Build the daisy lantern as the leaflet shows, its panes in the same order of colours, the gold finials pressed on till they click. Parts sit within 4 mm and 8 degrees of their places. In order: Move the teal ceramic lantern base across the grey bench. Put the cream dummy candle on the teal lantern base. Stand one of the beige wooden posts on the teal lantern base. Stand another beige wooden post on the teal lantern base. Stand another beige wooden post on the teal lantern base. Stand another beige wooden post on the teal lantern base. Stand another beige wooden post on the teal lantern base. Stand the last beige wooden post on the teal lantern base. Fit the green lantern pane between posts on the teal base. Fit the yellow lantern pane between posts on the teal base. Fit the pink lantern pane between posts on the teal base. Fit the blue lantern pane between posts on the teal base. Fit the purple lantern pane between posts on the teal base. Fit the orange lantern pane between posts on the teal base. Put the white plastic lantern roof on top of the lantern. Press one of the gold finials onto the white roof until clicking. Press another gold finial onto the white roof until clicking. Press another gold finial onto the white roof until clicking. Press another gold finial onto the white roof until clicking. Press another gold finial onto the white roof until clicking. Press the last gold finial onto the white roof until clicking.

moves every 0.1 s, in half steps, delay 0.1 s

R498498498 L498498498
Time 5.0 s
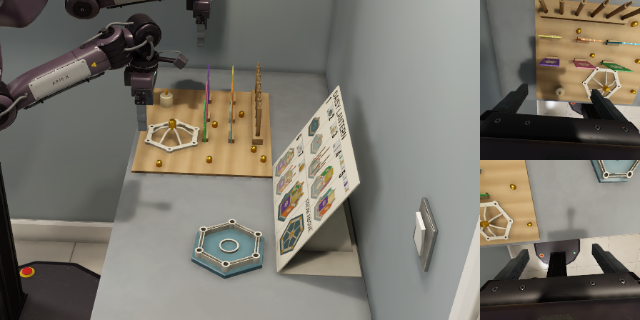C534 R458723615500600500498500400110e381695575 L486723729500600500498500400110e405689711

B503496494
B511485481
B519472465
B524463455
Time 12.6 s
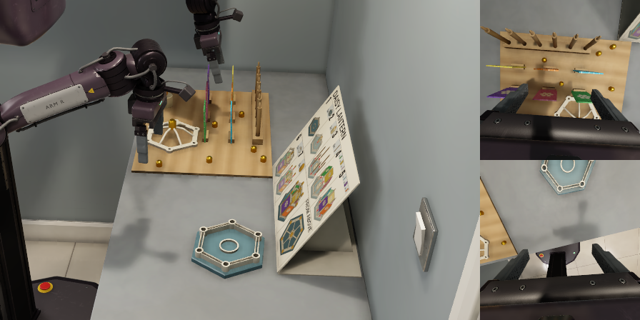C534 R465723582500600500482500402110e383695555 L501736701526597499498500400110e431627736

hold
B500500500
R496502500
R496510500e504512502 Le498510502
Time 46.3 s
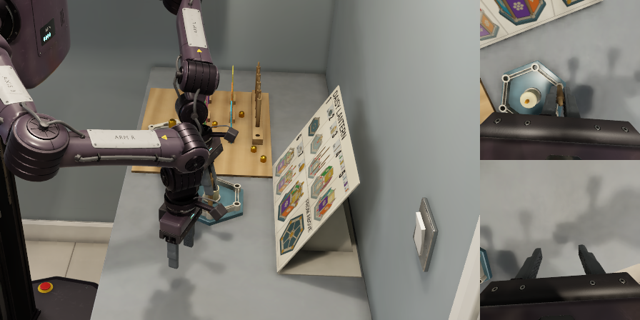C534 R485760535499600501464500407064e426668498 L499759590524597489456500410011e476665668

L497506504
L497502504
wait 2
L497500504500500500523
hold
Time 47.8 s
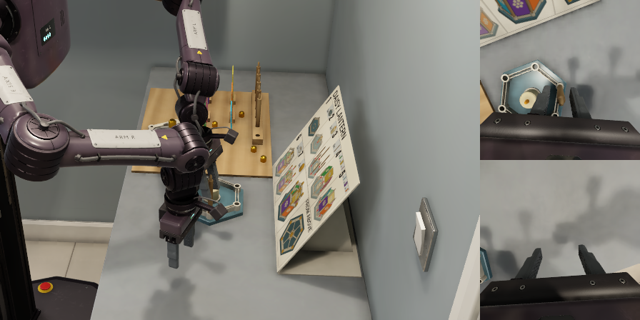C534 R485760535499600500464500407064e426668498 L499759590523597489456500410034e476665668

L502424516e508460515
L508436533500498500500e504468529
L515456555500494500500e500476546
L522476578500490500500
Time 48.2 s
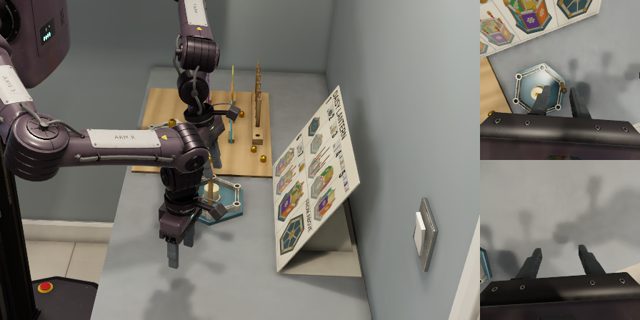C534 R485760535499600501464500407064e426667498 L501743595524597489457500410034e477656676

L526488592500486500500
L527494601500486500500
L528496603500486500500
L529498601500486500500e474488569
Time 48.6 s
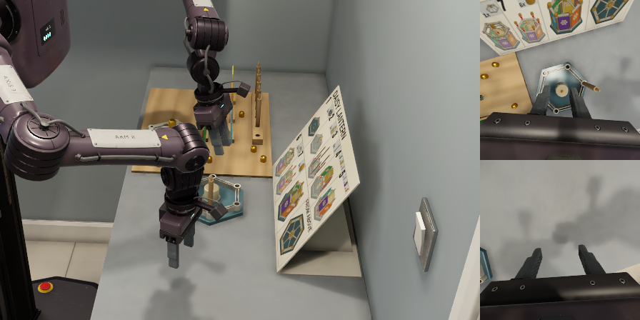C534 R485760535499600500464500407064e426667498 L507740615525596491466500406034e473654693

L529498601500486500500e471488565
L528496603500484500500e467490562
L529496601500484500500e466492558
L529496601500486500500e467490548
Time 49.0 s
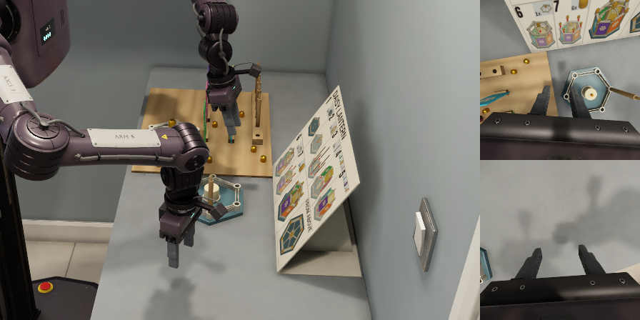C534 R485760535499600500464500407064e426667498 L513740635525597494476500403034e468652705

L529496601500486500500
L529496601500486500500
L527498601502486500500
L529496601502486500500
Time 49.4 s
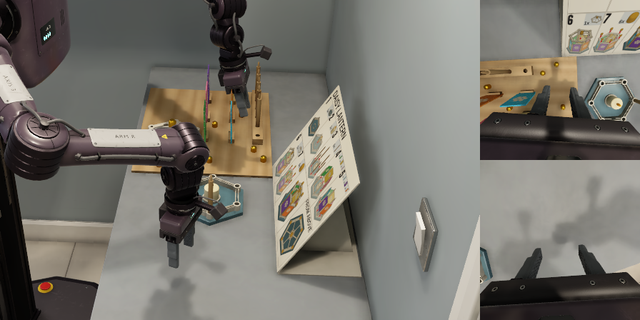C534 R485760536499600500464500407064e426667498 L520740657526597496487500401034e459650716

L529496601500486500500
L527498597500486498500
L524500592500486498500e484496514
L520514577500488500500e495498503
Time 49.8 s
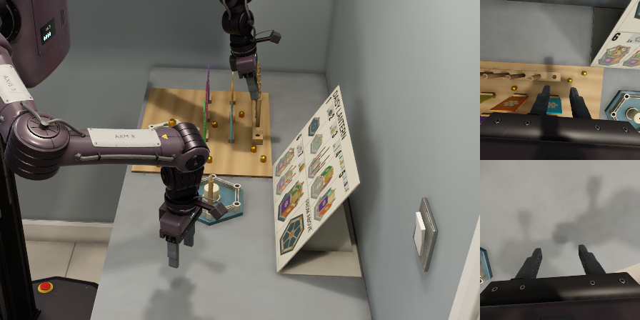C534 R485760536499600500464500407064e426668498 L527740682526597500499500400034e451649724

L516534559500492500500
L509552536
L502564514
L498560502
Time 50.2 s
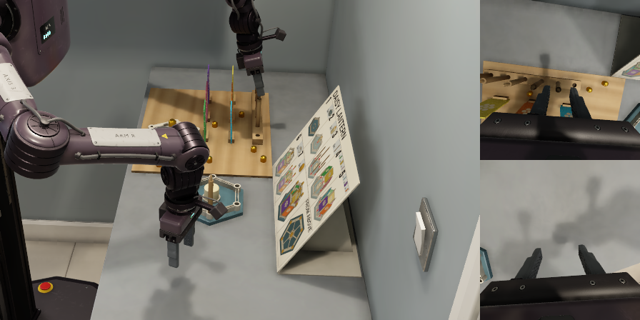C534 R485760536499600500464500407064e427667498 L530747693526597501504500400034e451651724

L496548499
L498536500
L498526500
L496514499
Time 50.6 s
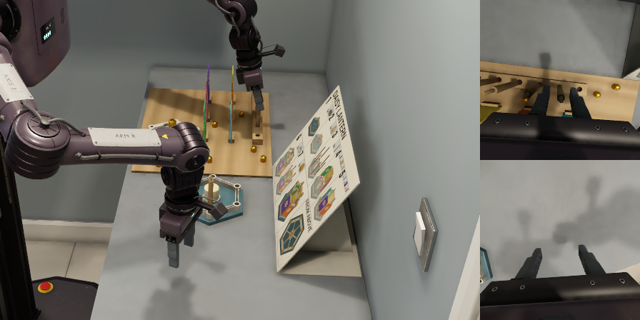C534 R485760536499600500464500407064e426667498 L530758693526597501503500400034e453655722

L498504498
hold
hold
hold
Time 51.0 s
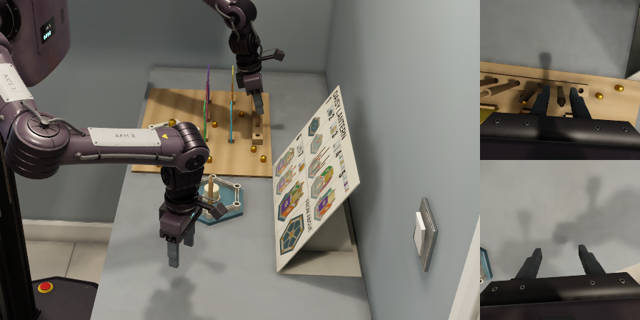C534 R485760536499600500464500407064e426667498 L530761693526597501503500400034e453656721

hold
hold
L497496495
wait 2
L496498499
hold
L498498500500500500466
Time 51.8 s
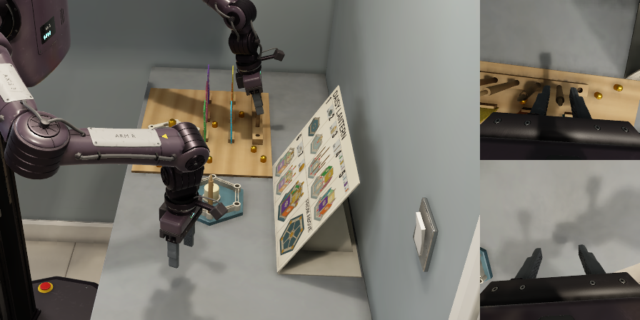C534 R485760536499600500464500407064e426667498 L530760693526597501504500400034e453656721

hold
hold
hold
hold
hold
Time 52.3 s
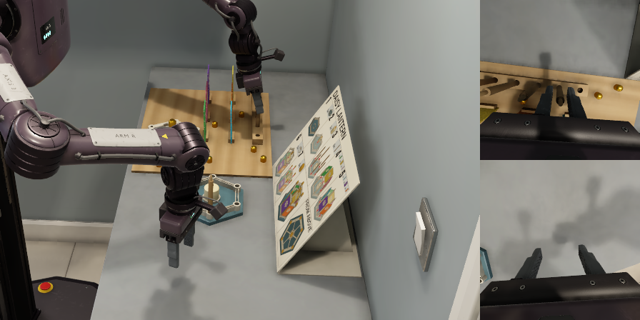C534 R485760536499600500464500407064e426667498 L530760693526597501503500400017e453656721

hold
hold
L496494497
L496468497
L497442495e499478506
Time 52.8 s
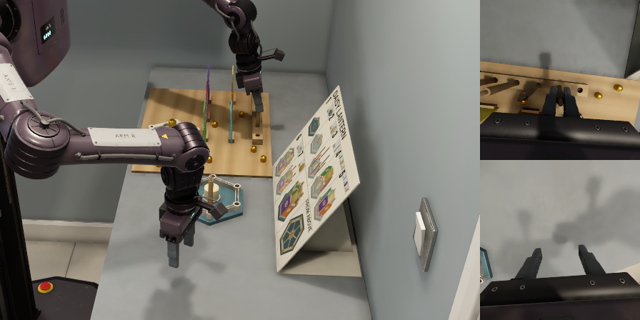C534 R485760536499600500464500407064e426667498 L530760693526597501503500400011e453656721

L493440477500502500500e504474503
L488454452500504500500
L488474428502508500500
L486490411502514500500
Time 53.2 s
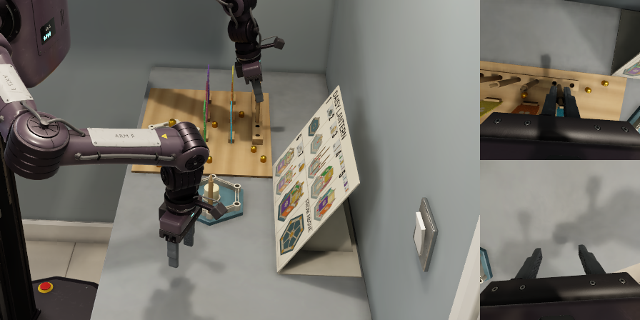C534 R485760536499600500464500407064e426668498 L529749688526597500502500400011e452652723

L483500403500516500500
L484500399500516500500
L482500399500516500500e540504455
L482500399500516500500
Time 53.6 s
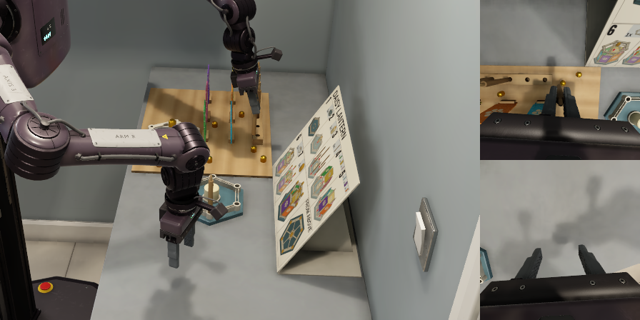C534 R485760536499600500464500407064e426668498 L526748667526597498491501400011e458653717

L482500397498516500500
L482500397498516500500
L482500399500516500500
L482500399500516500500e538508429
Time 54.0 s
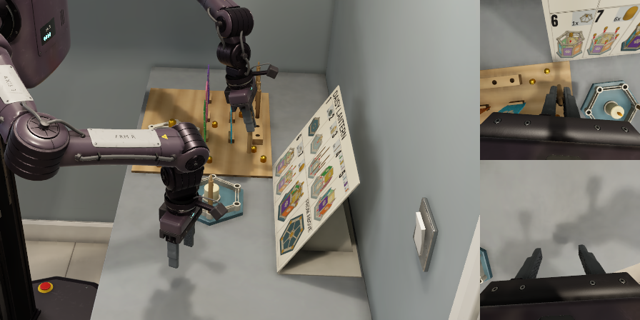C534 R485760535499600500464500407064e426668498 L523749645526597495479500402011e466655706

L482500399500516500500
L484498399500516500500
L483500405500516500500
L484500411500516500500
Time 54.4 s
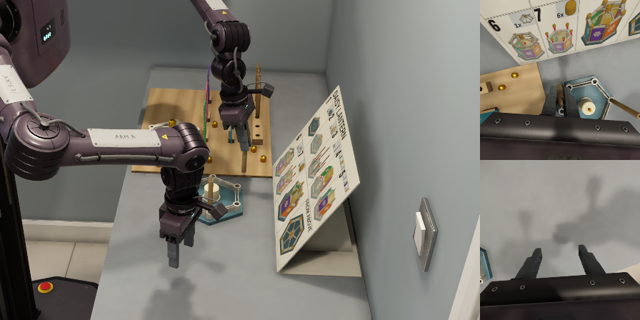C534 R485760535499600500464500407064e426667498 L519749619524597492465500406011e474658688

L484500423498512500500e517500434
L487500436498510500500e512500443
L490504452
L492508467500504500500
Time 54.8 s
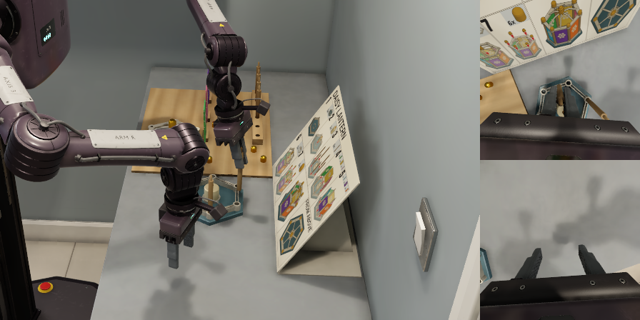C534 R485760535499600500464500407064e426668498 L517749604523597489458500409011e477658678

L496510481
L497510494
L496508499
hold
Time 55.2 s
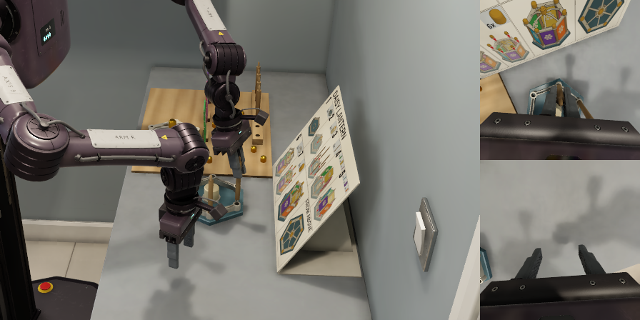C534 R485760535499600500464500407064e426668498 L516752599523597489456500410011e477660673

hold
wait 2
L499498504
L499498506
hold
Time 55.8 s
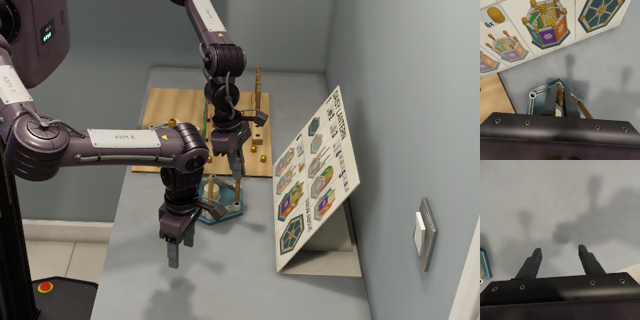C534 R485760535499600500464500407064e426668498 L516752599523597489456500410011e477660673

hold
hold
L498502502
L498506502
L498508502
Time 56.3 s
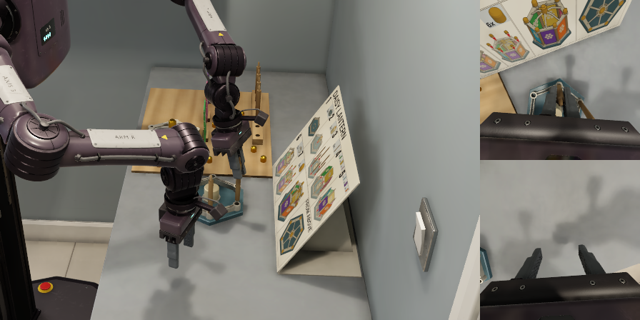C534 R485760535499600500464500407064e426668498 L516753599523597489456500410011e477660673

L498510502
L497510504
L497510504
L500508502
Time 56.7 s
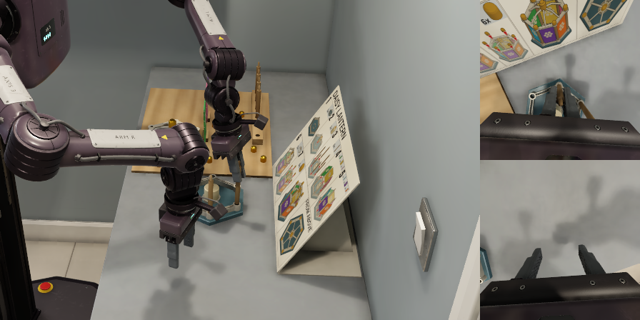C534 R485760535499600500464500407064e426668498 L516755599523597489456500410011e477661673

L498508502
L500510502
L500512502
L498510502
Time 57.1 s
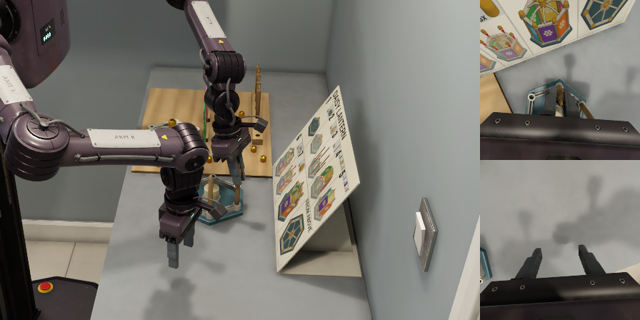C534 R485760535499600500464500407064e426668498 L516757599523597489456500410011e476663673

L498508502
L498506502
hold
hold
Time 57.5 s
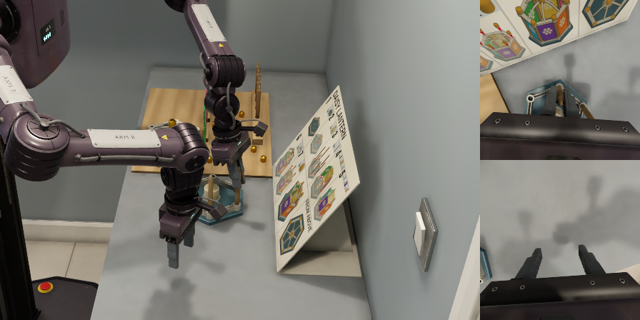C534 R485760535499600500464500407064e426668498 L516759599523597489456500410011e476664672

L498500502500500500523
hold
hold
hold
hold
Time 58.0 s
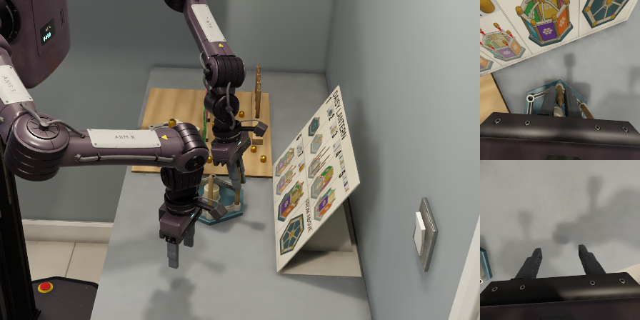C534 R485760535499600500464500407064e426668498 L516760599523597489456500410029e476664672

hold
L498482502
L497452504
L499430508e506466515
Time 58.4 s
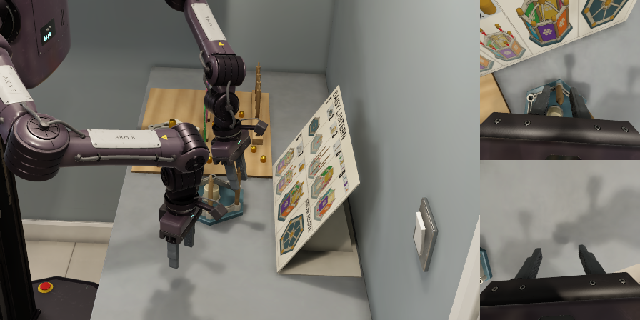C534 R485760535499600500464500407064e426668498 L516757599523597489456500410034e476663672

L500426516e505462521
L503438535500498500500e502466531
L506458559500492500500
L509476580500486500500
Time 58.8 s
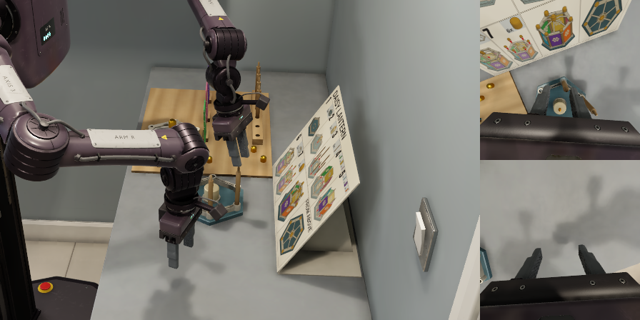C534 R485760535499600501464500407064e426667498 L517743605523597489457500410034e477656678

L511490596500484500500
L512496605500484500500
L512498607500482500500e475490567
L510498604500482500500
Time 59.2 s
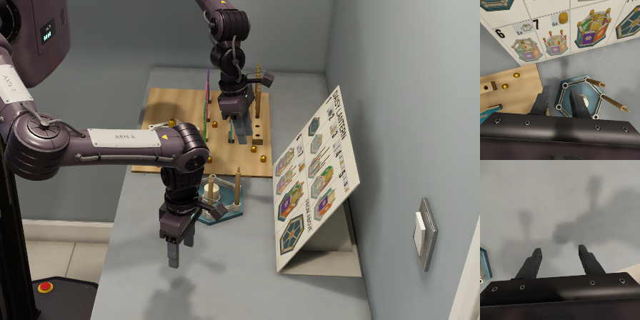C534 R485760536499600500464500407064e426668498 L520741629525597493471500404034e471653698

L510496602500484500500
L512496603500484500500
L512496605500482500500
L512496607500482500500
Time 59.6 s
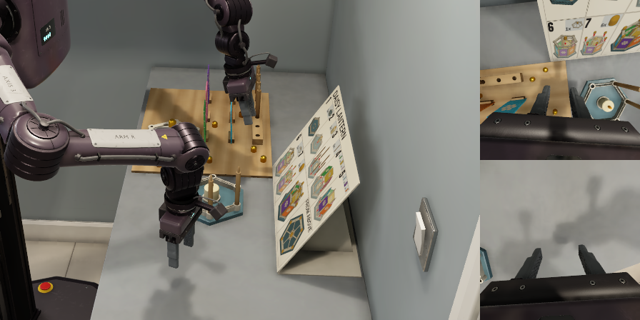C534 R485760535499600500464500407064e426668498 L522740648525597495481500402034e465652709

L512498605500482500500e466486542
L512498605500482500500
L514496603500484500500
L510496602500484500500
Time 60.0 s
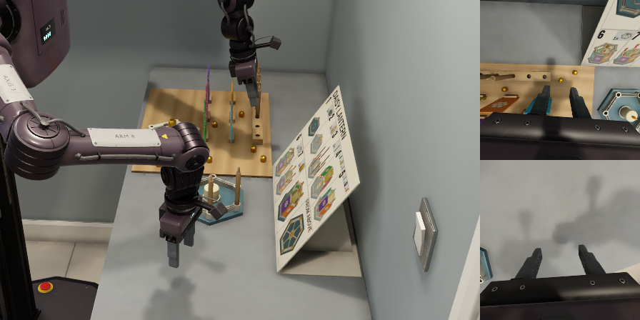C534 R485760536499600500464500407064e426667498 L526740672526597498495500400034e456650719

L512496603502482498500
L510498600502482500500
L509500594500484500500
L507514580500488500500
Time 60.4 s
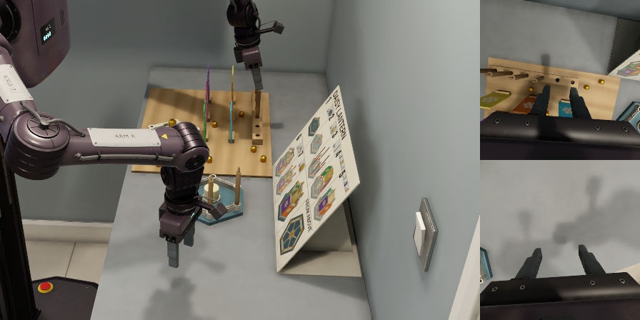C534 R485760536499600500464500407064e426668498 L529740694525597502508500400034e449649726

L506536559500492500500
L503552537
L500562514e516514486
L498560502
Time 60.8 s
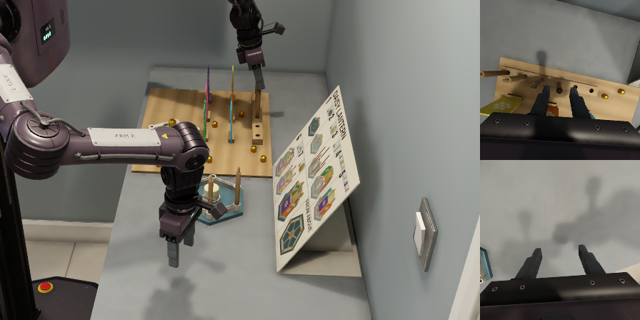C534 R485760536499600500464500407064e426668498 L530749706525597503513500401034e447651727

L498546498
L496536497
L496526499
L496514499
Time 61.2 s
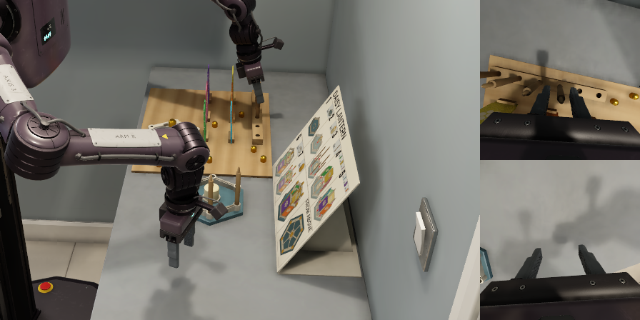C534 R485760536499600500464500407064e426668498 L530759706525597503513500401034e450655724

hold
L498498498
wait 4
L497496495
hold
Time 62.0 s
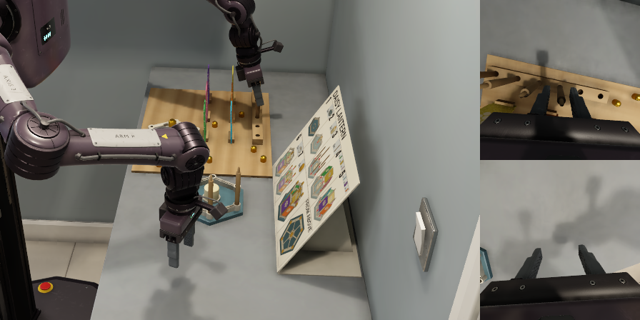C534 R485760536499600500464500407064e426668498 L530761706525597503513500401034e450656724

hold
hold
L498498500500498498466
hold
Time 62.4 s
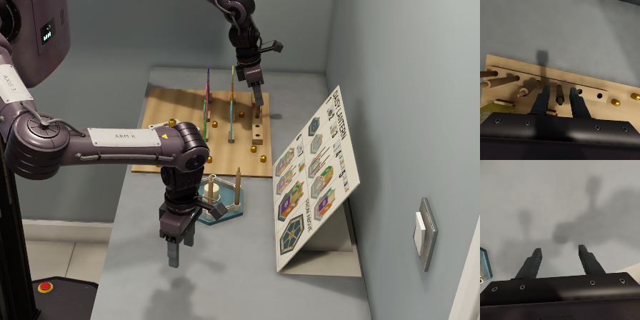C534 R485760536499600500464500407064e426668498 L530760705526597503513500401034e450656724

L496498497500500500500
hold
hold
hold
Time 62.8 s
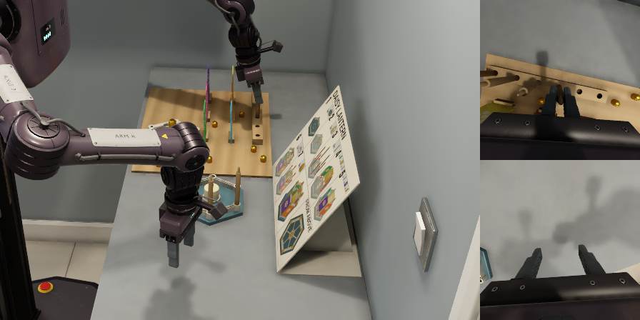C534 R485760536499600500464500407064e426668498 L530761705526597503513500401011e450656724

L498480500
L498450500
L492430487500502500500
L483426465500504500500
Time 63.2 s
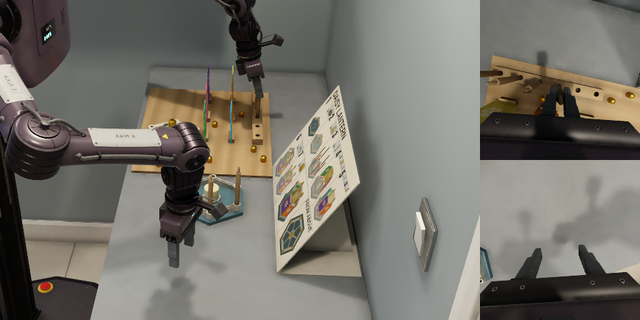C534 R485760536499600500464500407064e426668498 L530754705526597503513500401011e449654725

L473432444500508500500
L468440427502512500500
L463448418502514500500e506486497
L461448414500514500500e511484493
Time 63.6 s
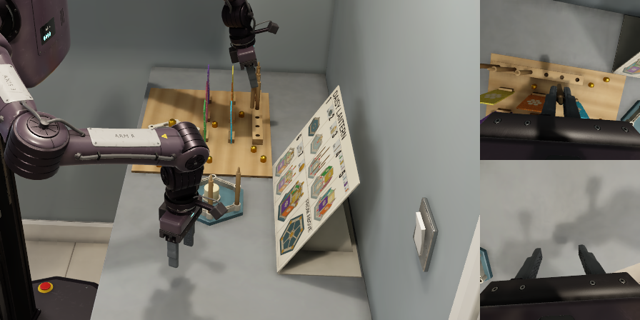C534 R485760536499600500464500407064e426668498 L524740692526596502506501400011e446650728

L459450414500516502500e515484492
L459456414500516502500
L458474411500514500500
L458500405500514500500
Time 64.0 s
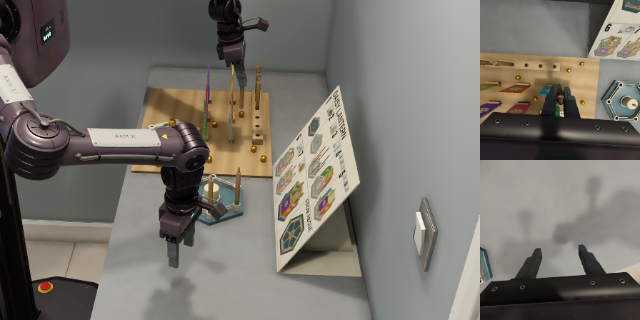C534 R485760536499600500464500407064e427668498 L515730671526597499493501400011e449647726

L456520405500516500500
L456526405500516500500
L456526405498514500500
L456526405498514502500e548514448
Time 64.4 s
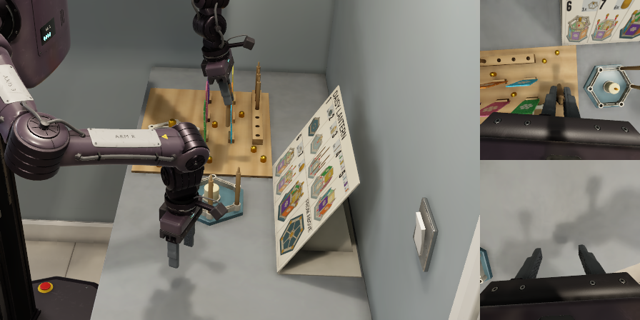C534 R485760535499600500464500407064e427668498 L507734653526597496483501401011e455649720

L454526405500516500500e549516440
L456524405500516500500e547518434
L456526405500516500500e544522429
L456526405500516500500e541524425
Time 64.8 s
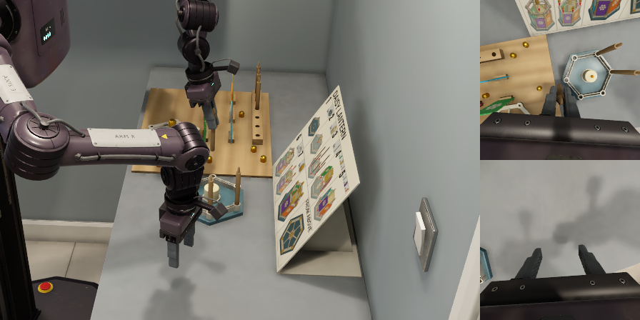C534 R485760535499600500464500407064e426667498 L498740632525597493472500404011e465653708

L456524407500514500500e537524424
L458524411500514500500e531522421
L461522420500514500500
L467520431498512500500
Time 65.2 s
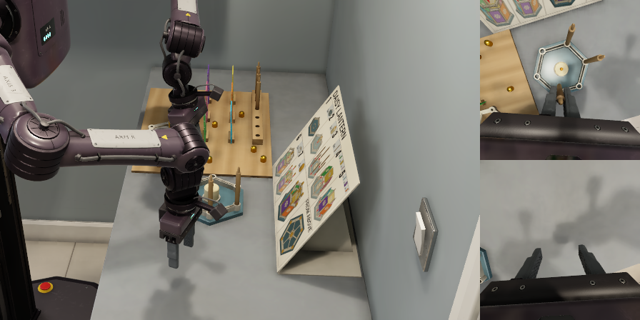C534 R485760535499600500464500407064e426668498 L489746611524597491461501408011e473658691

L473520448498508500500
L481518463
L487516476500502500500
L491514489
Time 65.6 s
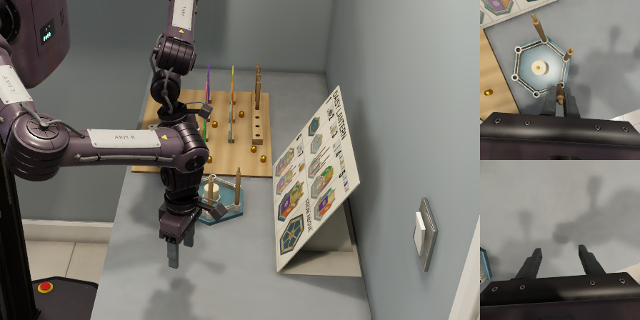C534 R485760535499600500464500407064e426668498 L484751600523597489457500410011e476662679

L496510499
hold
L499500504
hold
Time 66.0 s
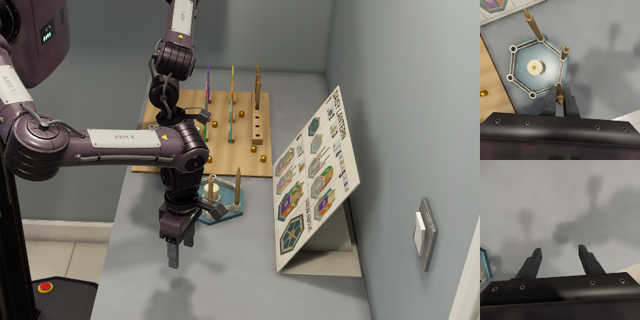C534 R485760535499600500464500407064e426668498 L483753599523597489456500410011e475664677

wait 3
L499500504
hold
hold
L497498504
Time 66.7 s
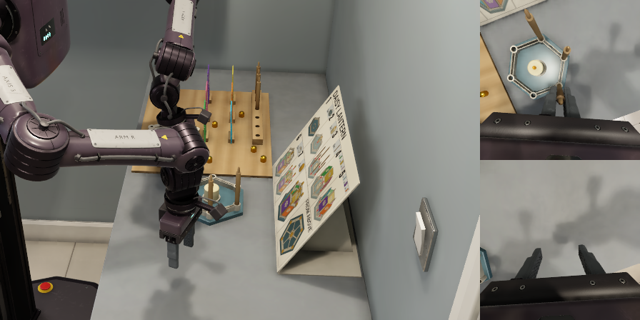C534 R485760535499600500464500407064e426668498 L484753600523597489456500410011e475664677

hold
hold
L498504502
L496508501
L496510501
